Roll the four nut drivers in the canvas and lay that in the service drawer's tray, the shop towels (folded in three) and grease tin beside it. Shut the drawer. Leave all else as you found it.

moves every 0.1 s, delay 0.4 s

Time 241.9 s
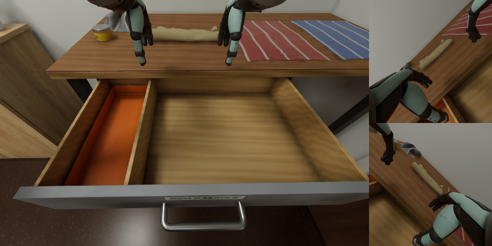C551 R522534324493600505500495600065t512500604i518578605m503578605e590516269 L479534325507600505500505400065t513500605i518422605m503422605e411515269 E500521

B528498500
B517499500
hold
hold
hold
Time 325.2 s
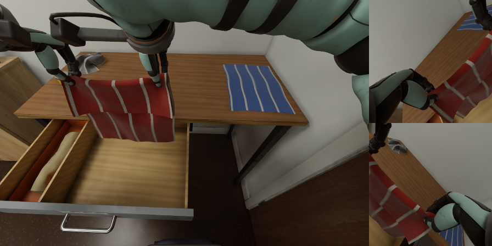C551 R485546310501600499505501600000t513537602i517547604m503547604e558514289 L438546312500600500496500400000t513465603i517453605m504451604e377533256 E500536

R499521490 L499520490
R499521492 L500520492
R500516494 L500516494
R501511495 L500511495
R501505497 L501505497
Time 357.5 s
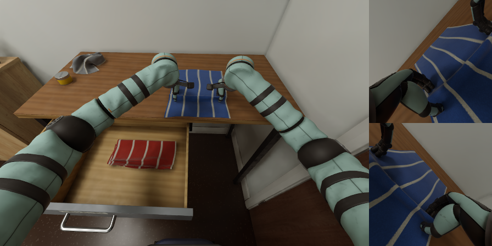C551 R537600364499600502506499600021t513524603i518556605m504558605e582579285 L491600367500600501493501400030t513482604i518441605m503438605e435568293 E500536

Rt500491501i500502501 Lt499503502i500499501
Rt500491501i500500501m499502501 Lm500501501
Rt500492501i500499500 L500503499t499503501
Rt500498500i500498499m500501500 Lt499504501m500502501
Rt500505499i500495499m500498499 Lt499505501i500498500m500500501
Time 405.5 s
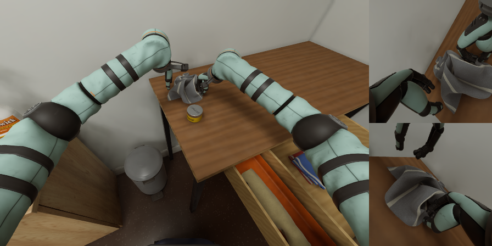C551 R519600371499600501457498590000t514536602i518548604m503549604e574566291 L485586367500600501499501400031t513483604i518438605m503439605e431559294 E500536

L501506500
L501509500t500501500i500499500
L501511500
L501513500m500499500
L502513499
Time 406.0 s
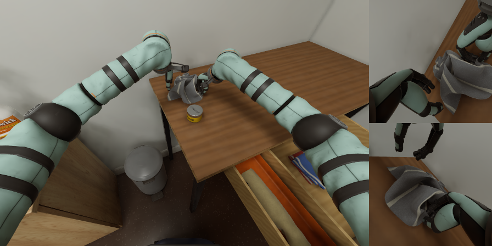C551 R519600371499600501457498590000t514536602i518548604m503549604e575566291 L485588368500600501499501400032t513483604i518438605m503438605e431560294 E500536

L501513499t500501500
L501512500
L501510500
L501506499
L501504499
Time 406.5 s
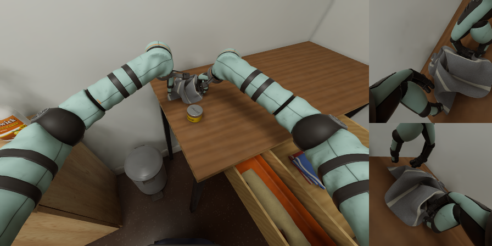C551 R519600371499600501457498590000t514536602i518548604m503549604e575566291 L486595368500600501499501400034t513484604i518437605m503437605e431564293 E500536

hold
hold
hold
L500499499
L500500499
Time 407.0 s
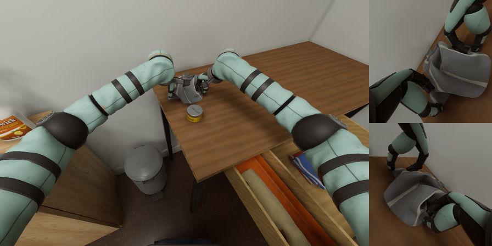C551 R519600371499600501457498590000t514536602i518548604m503549604e575566291 L487599368500600501499501400034t512484604i518437605m503437605e432566293 E500536

L500501499
hold
Lt500498500i500502500m500501500
L500501499t501494499i500505499m500502499
Lt500499500i500501500m500501500
L499502499t500496500i500503500m500502500
Lt500492499i500506499m500503500
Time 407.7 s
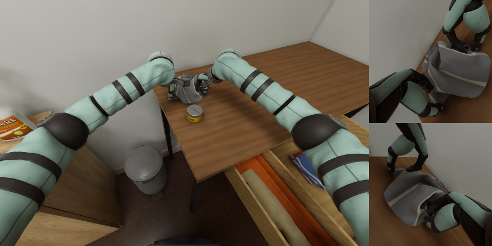C551 R519600372499600501457498590000t514536602i518548604m503549604e574566292 L487600368500600501499501400034t512484604i518437605m503437605e432566293 E500536

Lt501488498i500509499m500505499
L500501499t501489497i500509498m500505499
Lt501492498i500507499m500504499
L500501498t500495499i500505499m500504500
Lt500498500i500502500
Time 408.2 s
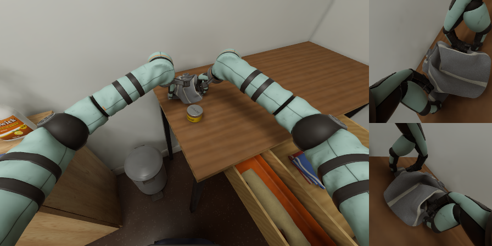C551 R519600372499600501457498590000t514536602i518548604m503549604e574566292 L486600369500600502499502400020t513475603i518443604m503441605e432566293 E500536

L500501499t500500501
Lt499502501i500499501
hold
Lt499503501
Lt500499500i500501500m500502500
Lt500498500
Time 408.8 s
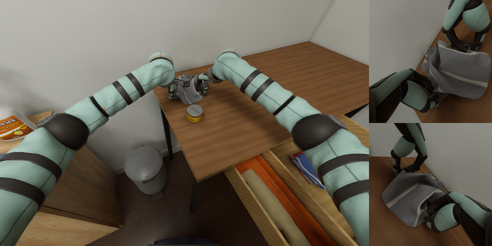C551 R519600372499600501457498590000t514536602i518548604m503549604e574566292 L487600369500600501499501400008t513469603i518450604m503447605e432566293 E500536

Lt500494498i500504499m500503499
Lt500493498i500505499m500504499
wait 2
Lt501493498i499504499m501503499
Li499504499m501503499
hold
Li500505499
Lt501495499
hold
Lt501494498m500503499
hold
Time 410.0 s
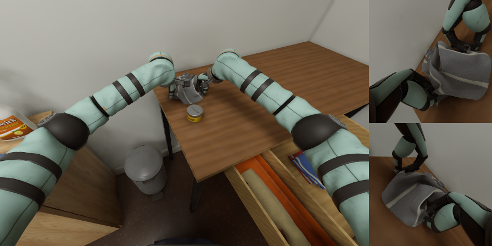C551 R519600372499600501457498590000t514536602i518548604m503549604e574566292 L487600369500600501499501400001t513465602i518453604m504451604e432566293 E500536

Li500505499
hold
Lt501493498i500505498
Li499505498
Lm500503500
Li499506498
hold
Lt501492497
L499501499
R500501499 L499500499
R500498499 L500498499
R500496498500500499500 L500495499
R500493498500500499500 L499493498m500503499
R500490498 L499491498i500507498
R500489498 L500489498
R501490498500501500500 L500489498
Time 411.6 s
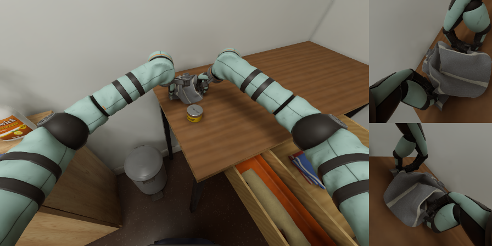C551 R519600371499600501457499590000t514536602i518548604m503549604e574565291 L487599368500600501499501400000t513466603i517453604m504452605e432565293 E500536

R503489498500502500500 L499489498501500500500t501491497
R504488498501503500500 L498488498
R504487498502504500500 L497487498501500500500m500503499
R505485498502505500500 L497486498502500500500
R506484498501505501500 L497485498i500507497
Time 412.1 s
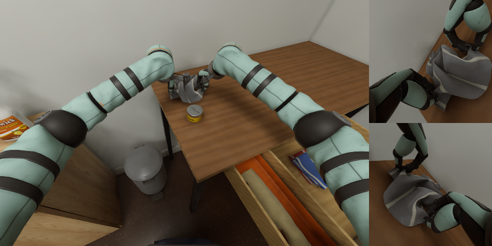C551 R520595371500600501458499591000t514536602i518548604m503549604e575563292 L486594368500600502499502400000t513466603i518454605m504453604e432564293 E500536

R507485497501505501500 L497485498502499500500
R507485497502505501500 L498485498
R507484498502505500500 L499484498502500500500
R506484497502505500500 L499484498503500500500
R506483497502505501500 L499484498503500500500
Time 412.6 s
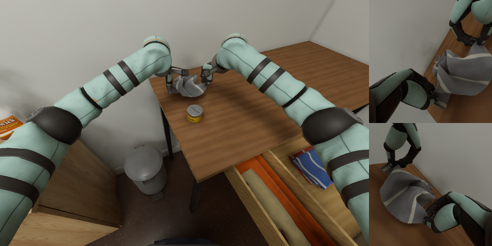C551 R523588371499600504467496594000t514536602i518548604m503549604e578560291 L485587368500600505500505400000t514466603i518453605m504453605e430561293 E500536

R507482497503505501500 L500482498503500500500
R508481497503505500500 L501480498503500500500
R509480497504506500500 L502479498503500500500
R508479496504506501500 L502479498504500500500
R508479496504506501500 L502480498504500500500
